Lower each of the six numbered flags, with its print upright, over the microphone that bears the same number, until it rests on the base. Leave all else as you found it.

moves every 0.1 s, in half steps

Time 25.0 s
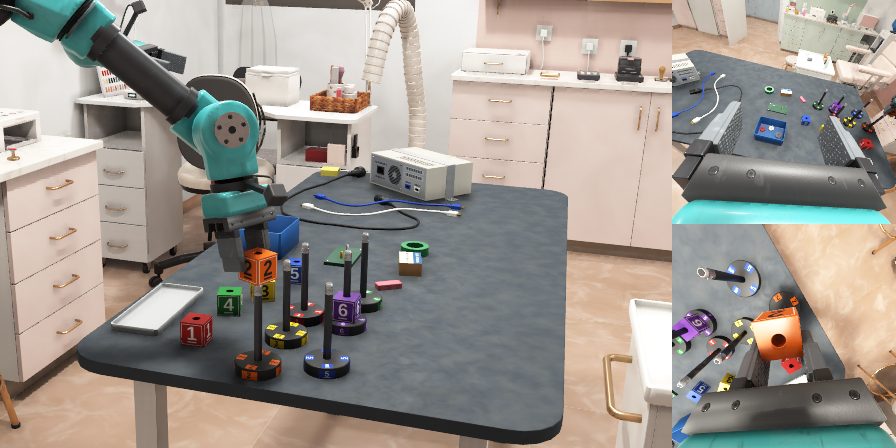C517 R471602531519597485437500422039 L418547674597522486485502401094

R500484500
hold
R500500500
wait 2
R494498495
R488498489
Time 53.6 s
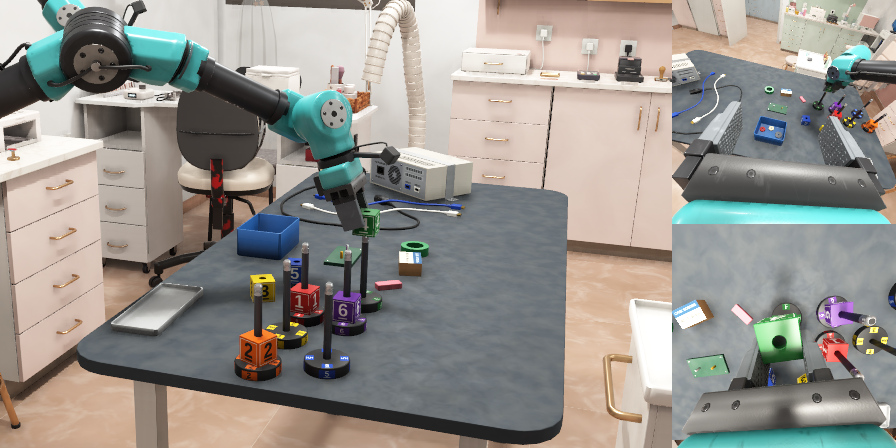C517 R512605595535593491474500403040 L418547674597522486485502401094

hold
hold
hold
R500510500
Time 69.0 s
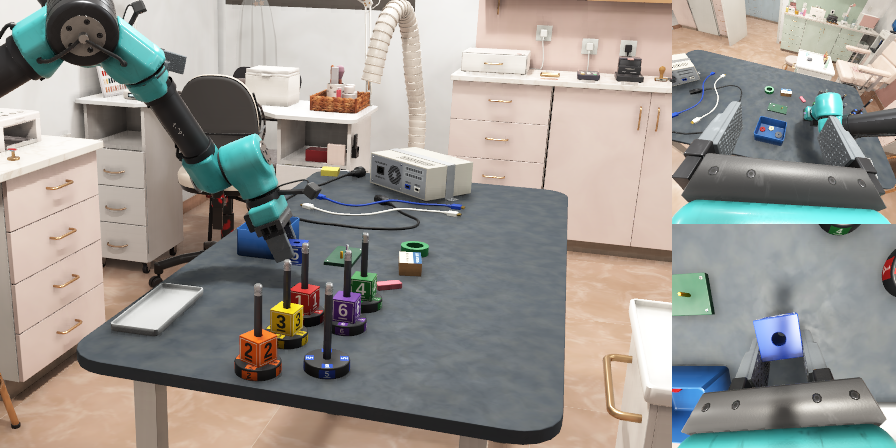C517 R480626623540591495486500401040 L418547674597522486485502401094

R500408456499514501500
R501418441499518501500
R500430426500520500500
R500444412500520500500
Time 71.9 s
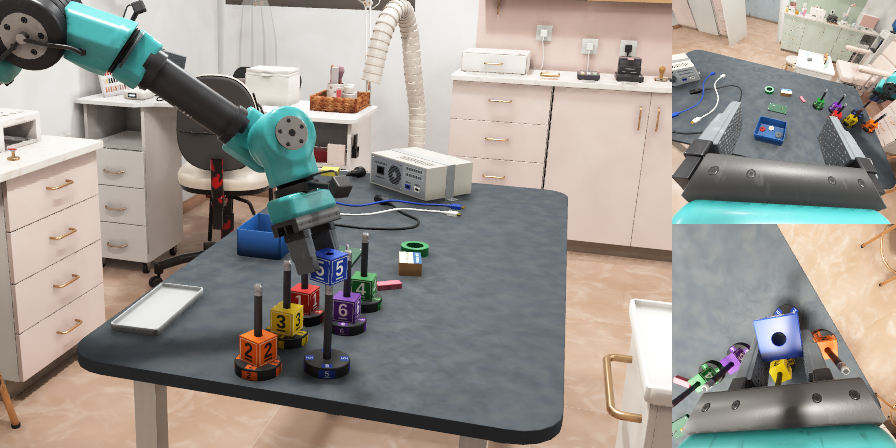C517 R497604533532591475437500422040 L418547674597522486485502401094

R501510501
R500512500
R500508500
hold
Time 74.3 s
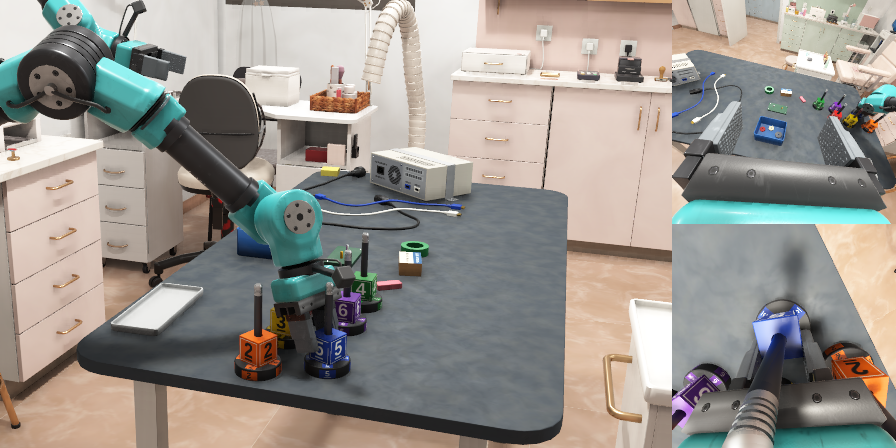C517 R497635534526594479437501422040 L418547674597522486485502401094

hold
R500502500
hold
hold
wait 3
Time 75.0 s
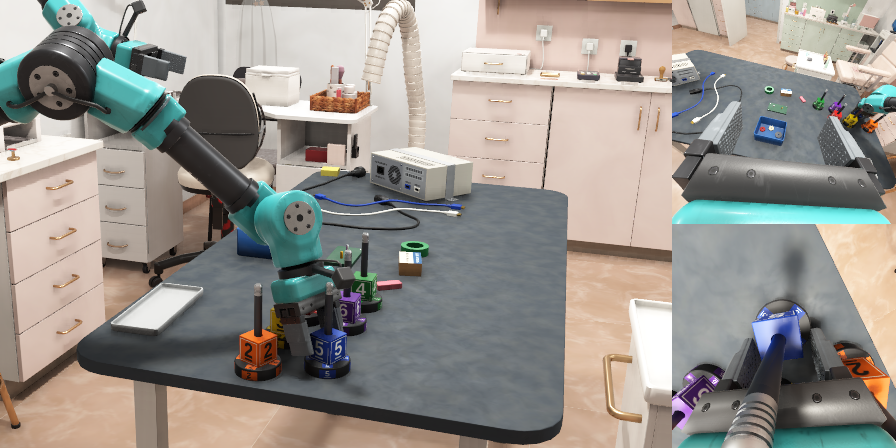C517 R497635534526594479437501422062 L418547674597522486485502401094

R500486500
R500468500
R499444501
R497426503500500500532
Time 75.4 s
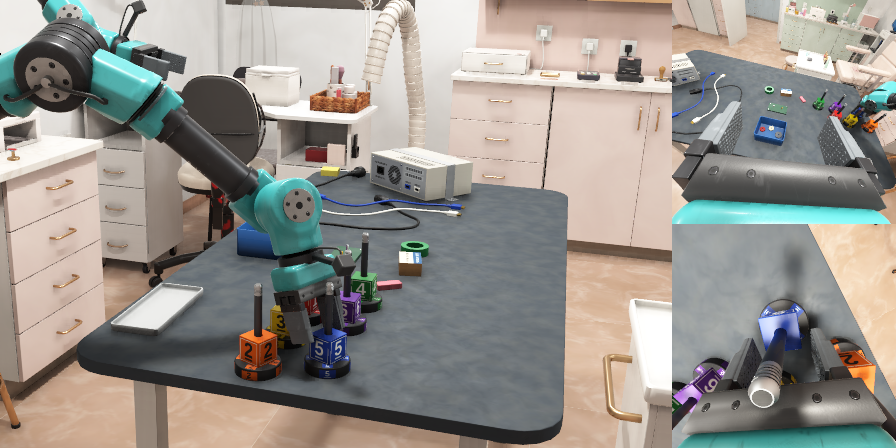C517 R497628534526594479437501422062 L418547674597522486485502401094

R492414506
R486410509
R478408518
R468414525
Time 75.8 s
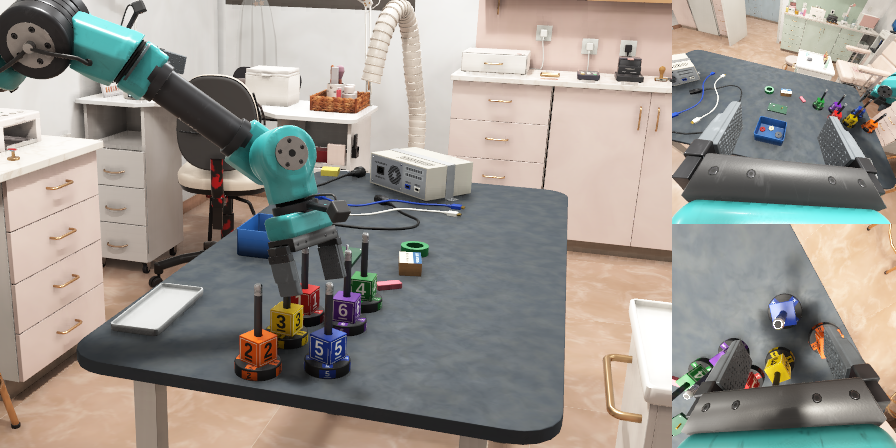C517 R494609536527594479437501422093 L418547674597522486485502401094

R457424537
R446440543
R437454550
R434466553
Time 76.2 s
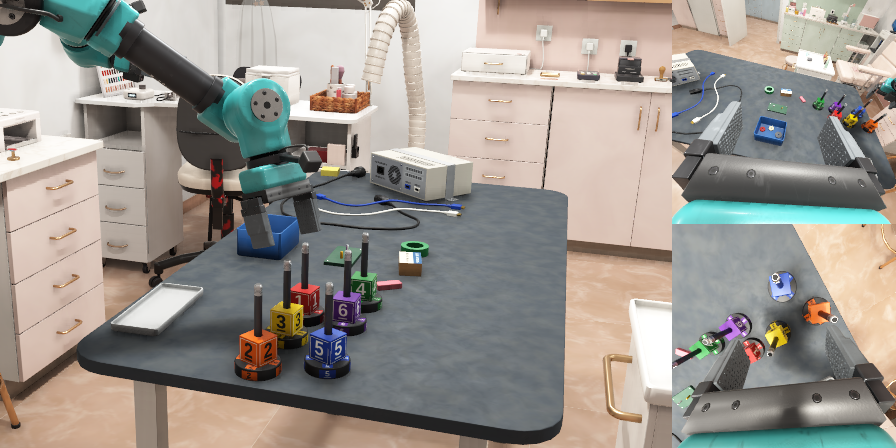C517 R483595545527594479437501422094 L418547674597522486485502401094

R432472555
R438478549
R454486537
R472492524
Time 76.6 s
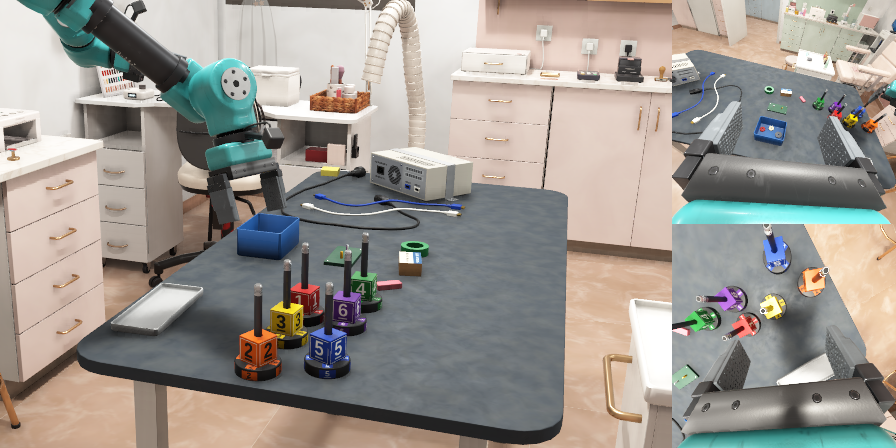C517 R470590556527594479437501422094 L418547674597522486485502401094

R486496512
R496498504
hold
hold
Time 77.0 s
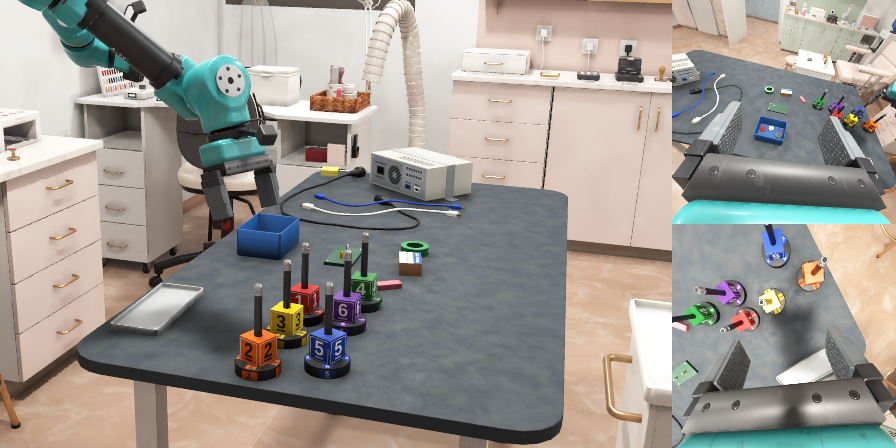C517 R468589557526594479437501422094 L418547674597522486485502401094

hold
hold
hold
hold
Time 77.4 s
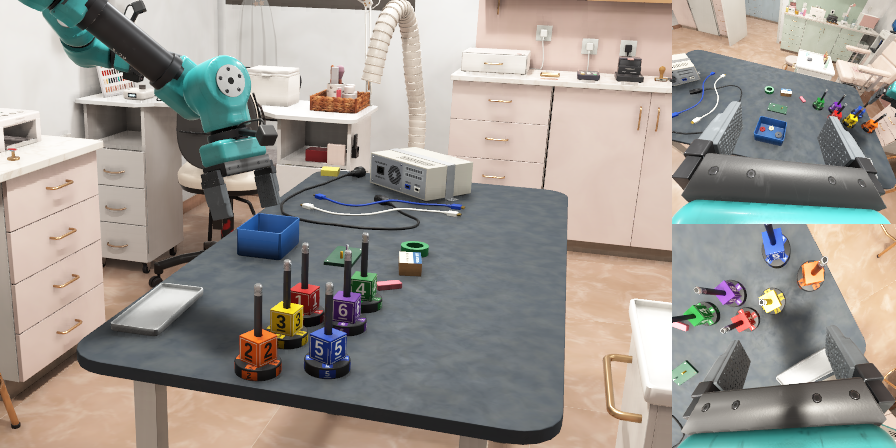C517 R468589557526594480437501422094 L418547674597522486485502401094

hold
hold
hold
hold
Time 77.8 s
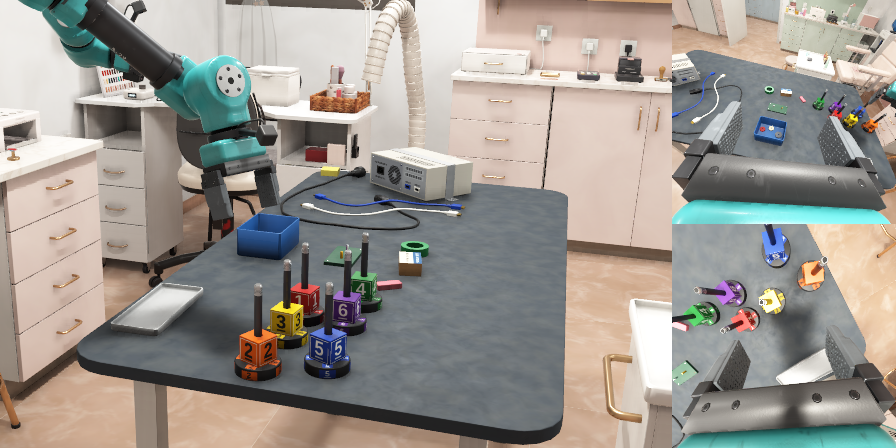C517 R468589557526594480437501422094 L418547674597522486485502401094

done
